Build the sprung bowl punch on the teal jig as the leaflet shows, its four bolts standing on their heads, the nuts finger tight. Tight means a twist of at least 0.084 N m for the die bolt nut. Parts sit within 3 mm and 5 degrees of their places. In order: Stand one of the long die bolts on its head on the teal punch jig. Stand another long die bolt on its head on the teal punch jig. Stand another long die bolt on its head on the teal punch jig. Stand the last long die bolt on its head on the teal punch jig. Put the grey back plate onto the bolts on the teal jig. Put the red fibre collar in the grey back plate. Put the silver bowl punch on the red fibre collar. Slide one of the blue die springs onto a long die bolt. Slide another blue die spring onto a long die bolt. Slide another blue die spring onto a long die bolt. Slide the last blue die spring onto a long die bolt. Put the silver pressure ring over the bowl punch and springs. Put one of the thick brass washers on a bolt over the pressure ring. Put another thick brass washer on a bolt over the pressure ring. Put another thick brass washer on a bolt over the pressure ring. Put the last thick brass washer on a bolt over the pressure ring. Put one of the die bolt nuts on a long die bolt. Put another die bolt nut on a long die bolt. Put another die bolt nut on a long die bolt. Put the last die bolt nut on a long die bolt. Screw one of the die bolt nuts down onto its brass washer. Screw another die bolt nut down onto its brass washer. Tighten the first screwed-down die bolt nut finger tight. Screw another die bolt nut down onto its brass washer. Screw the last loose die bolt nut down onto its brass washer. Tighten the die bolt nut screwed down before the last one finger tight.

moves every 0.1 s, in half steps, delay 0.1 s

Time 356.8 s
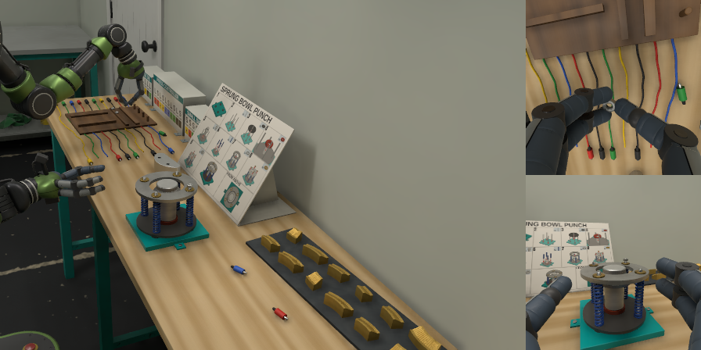C526 R411654548595483524523491403086t500448646i512551646m488551647e365628439 L396660705489599498596511527001t500509644i512491646m488492646e339645641

L554454377498522500500
L554456377498522500500
L554460377498522500500
L554462377498522500500i500507497m500507497
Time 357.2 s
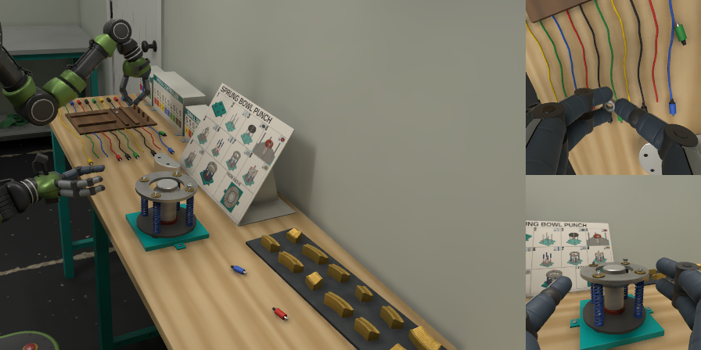C526 R411655548595483524523491403086t500448646i512551646m488551647e365628439 L405652684489599499598511515001t500509644i512491646m488492646e343646635

L554466375498522500500
L554468375500522498500
L553472373500524498500
L553476373498524500500
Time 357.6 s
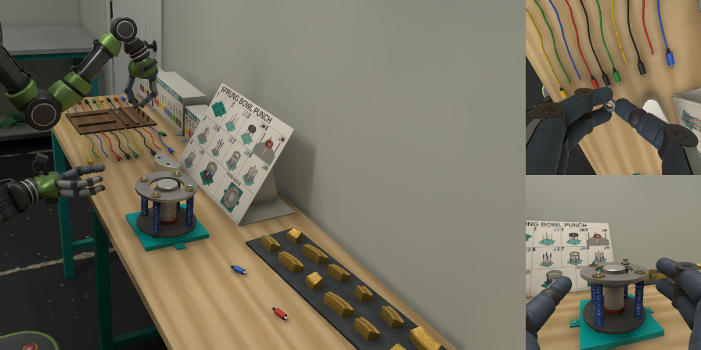C526 R411655548595483524523491403086t500448646i512551646m488551647e365628439 L415647663489599500599511502001t500509644i512491646m488492646e349646627

L553478373498524500500
L555482373498522500500
L555486373500522498500
L555490373500522498500
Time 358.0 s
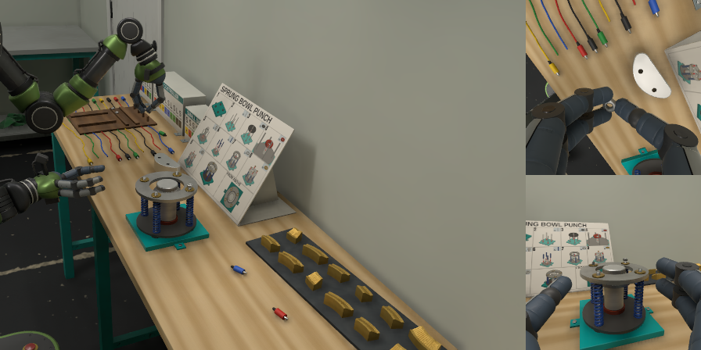C526 R411655548595483524523491403086t500448646i512551646m488551647e365628439 L425643641488599502599512488001t500509644i512491646m488492646e355644620

L553492373498524498500
L553494373498524500500
L553500373498524500500
L555504373500522500500
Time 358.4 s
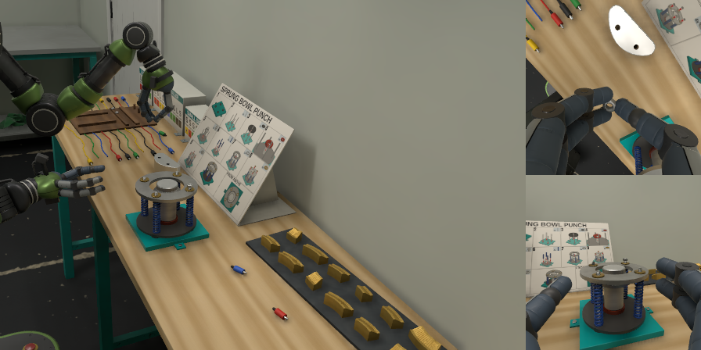C526 R411655548595483524523491403086t500448646i512551646m488551647e365628439 L434642619489599503596512474001t500509644i512491646m488492646e361642611

L555506373500522498500
L553508373500524498500
L553512373498524498500
L552518375498524498500
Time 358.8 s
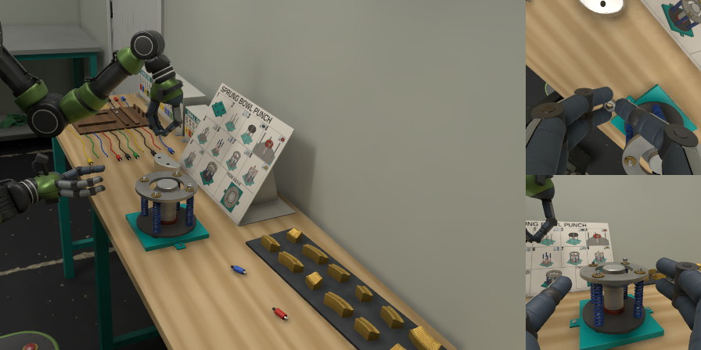C526 R411655548596483524523491403086t500448646i512551646m488551647e365628439 L444644597489599505591512461001t500509644i512491646m488492646e366638602

L552522379498522498500
L548526388500520498500
L539526408500516498500
L527522434500512498500
